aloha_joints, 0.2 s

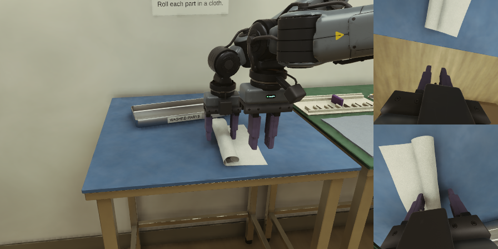R joints -22 3 -19 91 13 -69 -83, 252 -152 31, 1 0 -100, 100 -1 1, 60. L joints -12 17 -41 104 -32 -83 -14, 217 61 115, 0 0 -100, -100 1 0, 24. Torso joints 730. Base. Camera 434 597 405, -10 -91 -41, -99 12 -2
[-0.216, 0.294, -0.717, 1.821, -0.567, -1.443, -0.251, 0.25, -0.383, 0.045, -0.332, 1.587, 0.235, -1.197, -1.456, 0.64, 0.730, 0.000, 0.000, 0.000]

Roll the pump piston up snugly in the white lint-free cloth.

[-0.217, 0.293, -0.716, 1.822, -0.567, -1.444, -0.252, 0.25, -0.211, -0.035, -0.240, 1.409, 0.162, -1.512, -1.481, 0.61, 0.729, 0.000, 0.000, 0.000]
